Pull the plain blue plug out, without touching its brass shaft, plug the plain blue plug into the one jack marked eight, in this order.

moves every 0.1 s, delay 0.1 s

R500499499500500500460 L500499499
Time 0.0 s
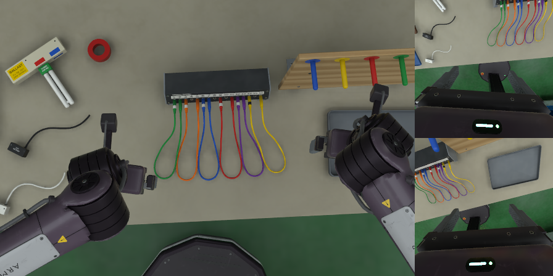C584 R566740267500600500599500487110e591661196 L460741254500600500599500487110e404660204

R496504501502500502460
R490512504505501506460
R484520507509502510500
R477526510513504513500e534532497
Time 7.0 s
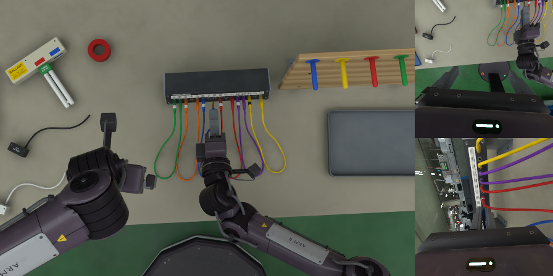C584 R504800296495535594502594465006e579760200 L460741254500600499599500487110e404660204

R503499500
hold
hold
hold
hold
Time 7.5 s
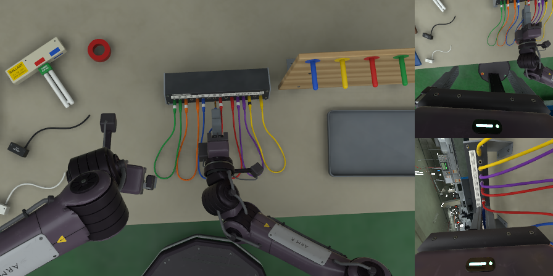C584 R505800296495535594502594465006e580760200 L460741254500600500599500487110e404660204

R500500500
R500501502e497498503
R500501504
R500501504
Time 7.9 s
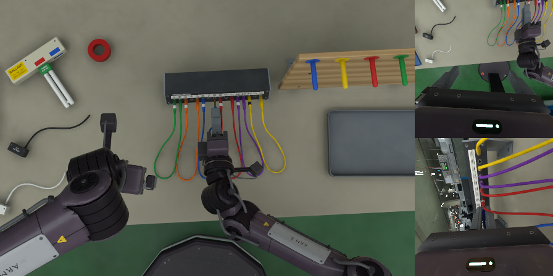C584 R505800297495534594502594466006e580759201 L460741254500600500599500487110e404660204

R501501503
R501501504
R501501504
R501501504
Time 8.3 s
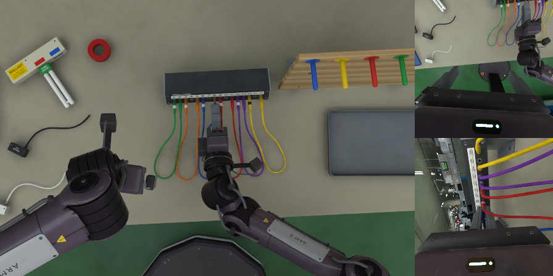C584 R505801299495535594502594466006e579759201 L460741254500600500599500487110e404660204

R501502505
R501502506
R500502506
R501502506
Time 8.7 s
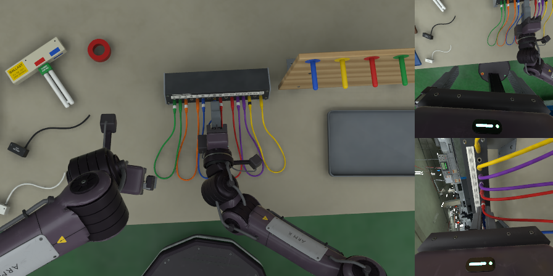C584 R505802301495534594502594466006e577760201 L460741254500600500599500487110e404660204

R501502507
R501503508
R501503509
hold
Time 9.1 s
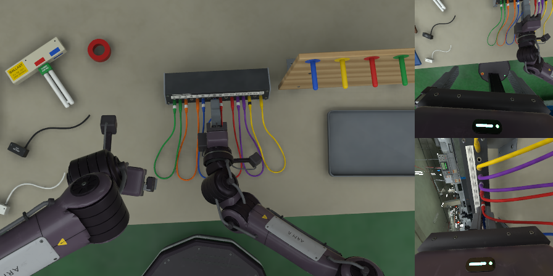C584 R504802302495534594502594466006e576760201 L460741253500600500599500487110e404660205

R501501504500500500500
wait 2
R501500502
R501499500
R501499498
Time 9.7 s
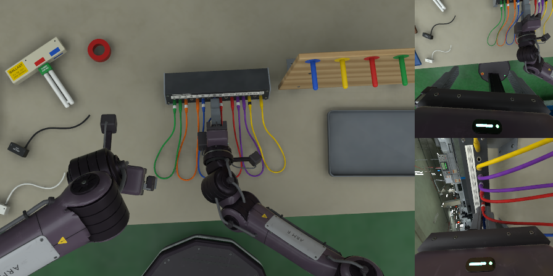C584 R504802303495534594502594466006e576760201 L460741254500600500599500487110e404660205

R501498496
hold
hold
R501498496500500500510
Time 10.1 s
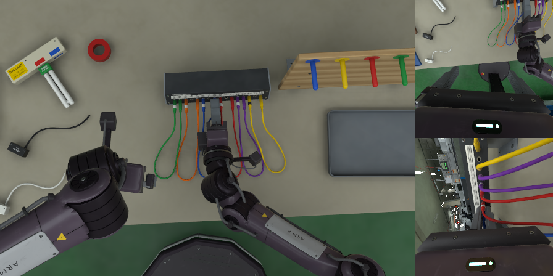C584 R504802303495534594502594466006e577760201 L460741254500600499599500487110e404660204

Re500498502
hold
hold
hold
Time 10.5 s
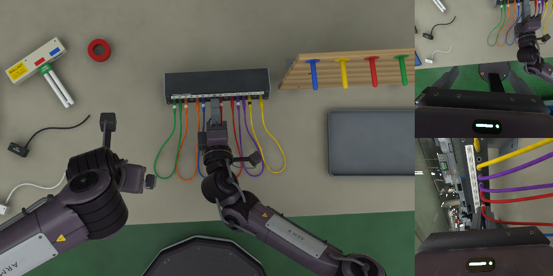C584 R504802303494534594502594466006e577760202 L460741254500600500599500487110e404660204

hold
hold
hold
R501499498
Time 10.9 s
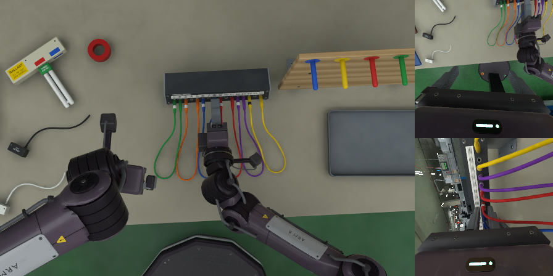C584 R505802302495534594502594466016e577759201 L460741254500600500599500487110e404660204

R501497494
R501495488
R502492479
R502488472e512497498
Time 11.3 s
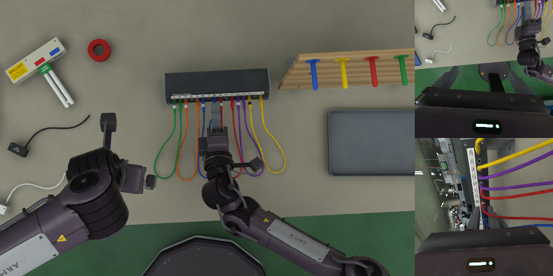C584 R505801298495535594502594466016e579760201 L460741254500600499599500487110e404660204

R503485469e513494499
R502481471501500500508e511494500
R501477477e509493502
R501473485500501500514e507492503
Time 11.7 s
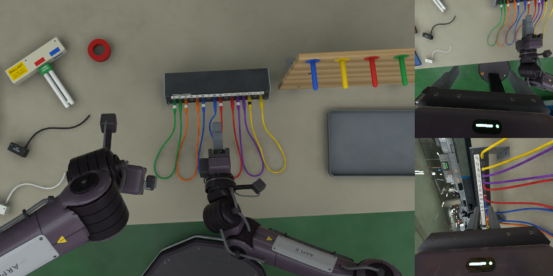C584 R506794285494534594502594466016e585757200 L460741254500600500599500487110e404660204

R501474492e505493503
R501479497e504494503
R501488499
R500495499
